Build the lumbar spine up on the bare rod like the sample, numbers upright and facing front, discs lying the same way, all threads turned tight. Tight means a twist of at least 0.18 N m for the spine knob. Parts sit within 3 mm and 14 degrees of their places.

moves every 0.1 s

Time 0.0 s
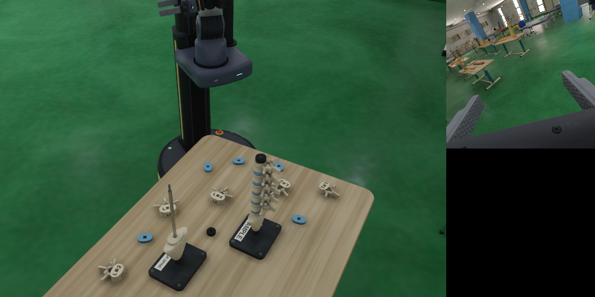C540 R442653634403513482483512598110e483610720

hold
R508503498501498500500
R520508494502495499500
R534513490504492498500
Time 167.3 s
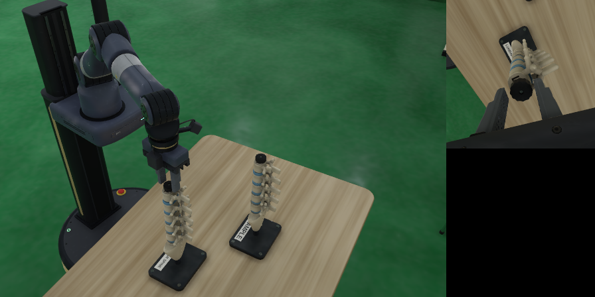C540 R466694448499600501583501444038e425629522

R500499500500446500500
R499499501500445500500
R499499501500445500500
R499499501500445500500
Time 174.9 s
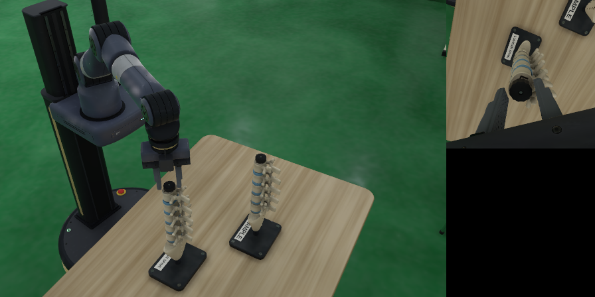C540 R466694448499600501597501523038e425630522

R499499501500446500500
R499499501500445500500
R499499501500446500500
R499499501500446500500
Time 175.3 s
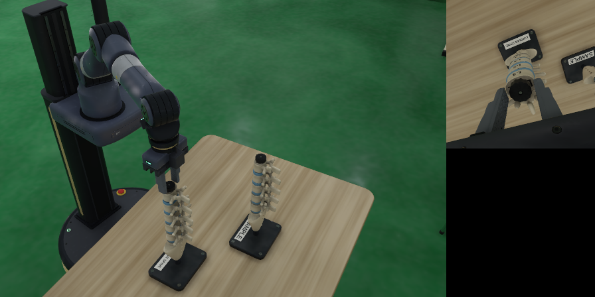C540 R466694448499600501550500587038e425630522

R500499501500445500500
R500499501500445500500
R499499501500445500500
R499499501500446499500
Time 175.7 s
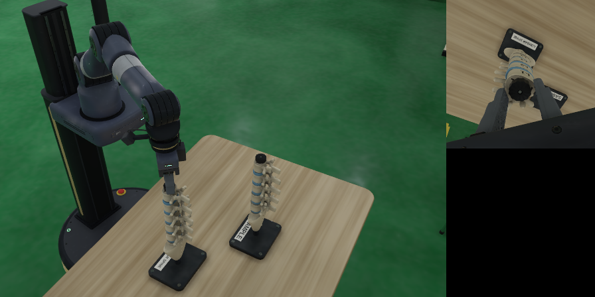C540 R466694448499600501469499595038e425630522

R499499501500445499500
R499499501499446500500
R499499501499446500500
R499500501500445500500
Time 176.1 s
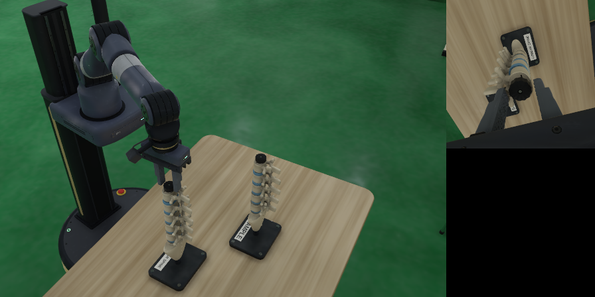C540 R466694448500600501409499542038e425629522

R499501500500446500500
R499501500500451500500
R499501501500459500500
R499501501500472500484
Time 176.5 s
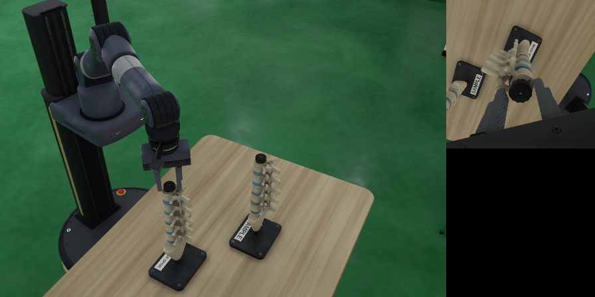C540 R466695448499600501403499476038e425630522

R499500501499487500500
hold
hold
hold
hold
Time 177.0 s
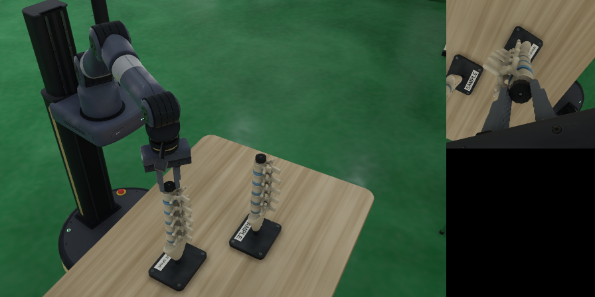C540 R466695448499600500405499470028e425629522

R499498502500508500500
R499498502500521500500
R499498502500535499500
R499498501500546499500
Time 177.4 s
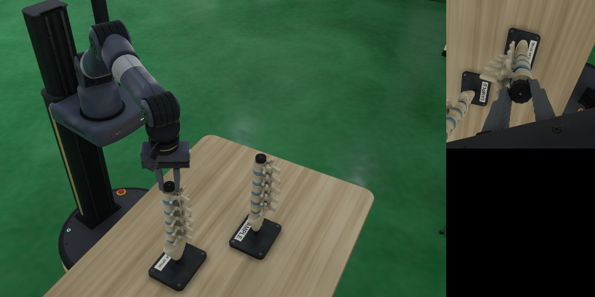C540 R466695448499600500400499508028e425629522

R499498501501552500500
R499498501501555500500
R499498501500555500500
R499498502500555500500
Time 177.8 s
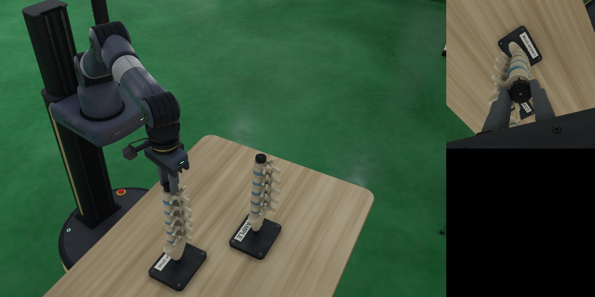C540 R466695448499600501438499578028e425630522

R499498502500555500500
R499499501500555500500
R499499501500554500500
R499499501500555500500
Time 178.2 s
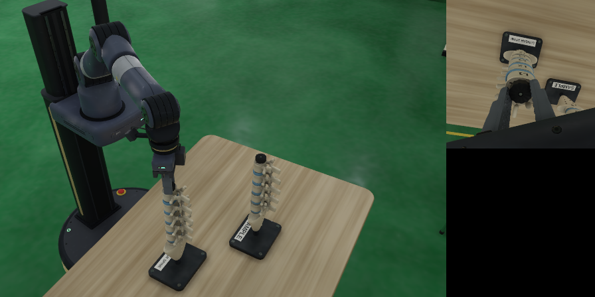C540 R466695448499600501515499599028e425630522

R499499501500555500500
R499499501500555500500
R499499501500555500500
R499499501500555500500
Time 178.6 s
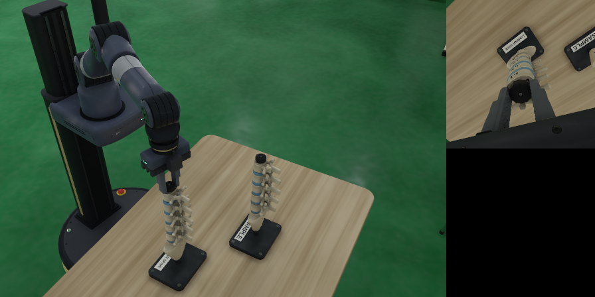C540 R466695448499600501583500556028e425630522

R499499501500555500500
R499499501500555500500
R499499501500555500500
R499499501500555500500
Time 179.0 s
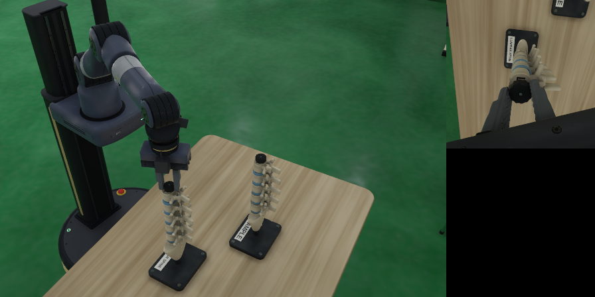C540 R466695448499600501597501477028e425630522

R499499501500555500500
R499499501500554500500
R499499501500554500500
R499499501500555500500
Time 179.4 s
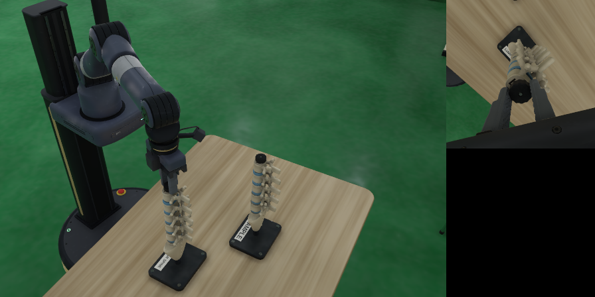C540 R466696448499600501549501413028e425630522

R499499501500555500500
R499499501500554500500
R499499501500555500500
R499499501500555500500
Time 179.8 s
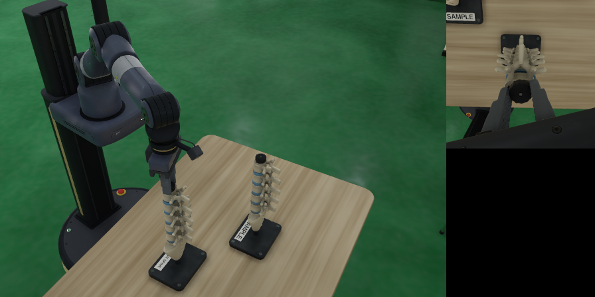C540 R466696448499600501469500405028e425630522

R499499501500550500500
R499499501500541500500
R499499501500528500500
R499499501500513500500
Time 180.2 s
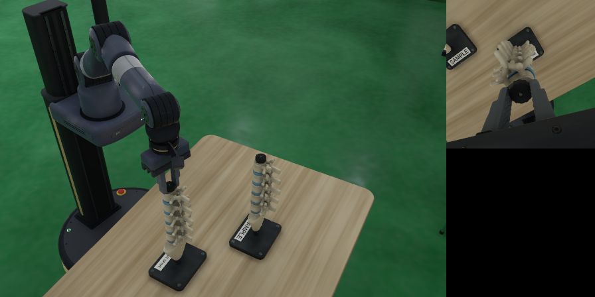C540 R466696448499600501426500433028e425630522

hold
hold
R499499501500499500510
hold
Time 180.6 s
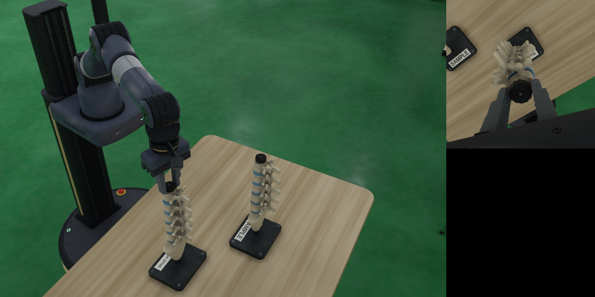C540 R466696448499600501425500433036e425630522

R499499501500500500500
hold
R500499501500498500500
R500497501500487500500
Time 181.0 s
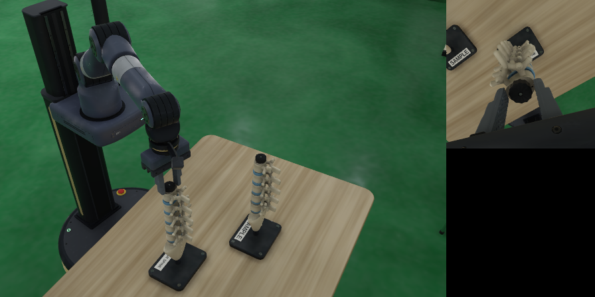C540 R466695448499600501428500431038e425630522

R499495501500474500500
R499496501500461500500
R499498501500452499500
R499499501500449499500
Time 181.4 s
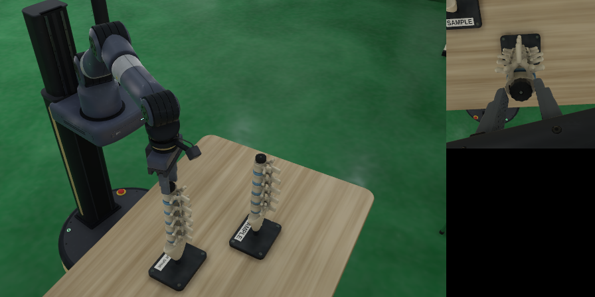C540 R466694448500600501481501402038e425630522

R499499501500448500500
R499499501500448500500
R499500501500447500500
R499499501499448500500
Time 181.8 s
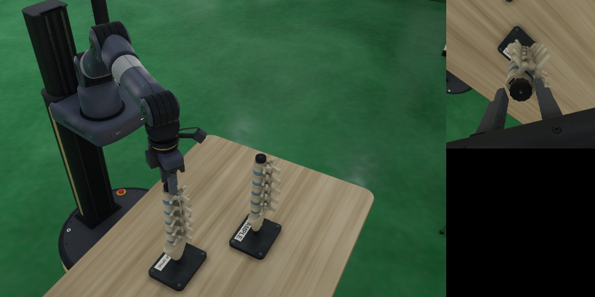C540 R466695448499600501556501417038e425630522

R499499501499448500500
R499499501500449500500
R499499501500448500500
R499499501500448500500
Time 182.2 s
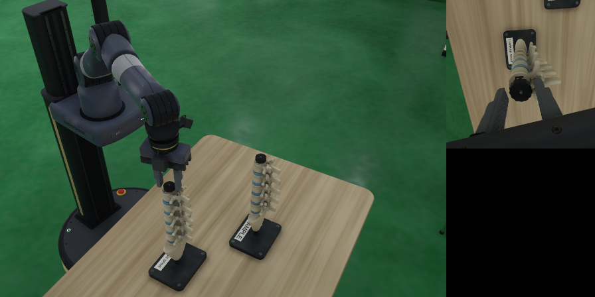C540 R466694448500600500598501481038e425629522

R499499501500448500500
R500500501500448500500
R499501501500450500500
R499501501500457500500
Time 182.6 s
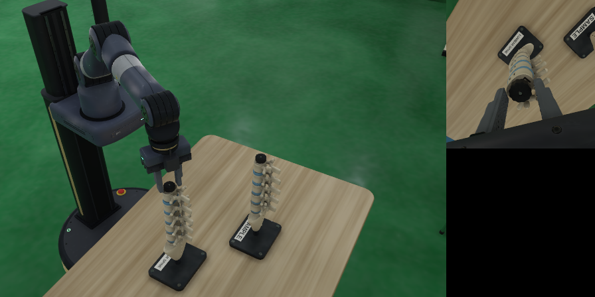C540 R466695448500600501585500553038e425629522

R499501501500466500474
R499500501500481500500
hold
hold
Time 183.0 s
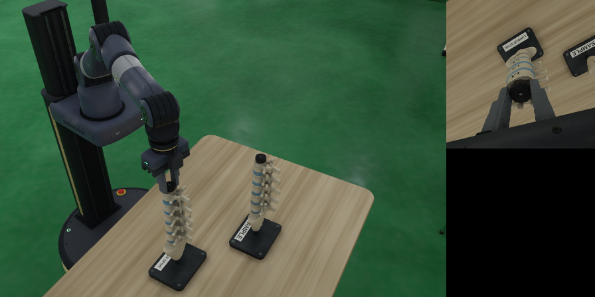C540 R466695448499600501569500572028e425630522

R499499501500503500500
R499499501500514500500
R500499501500528500500
R500499501500543500500
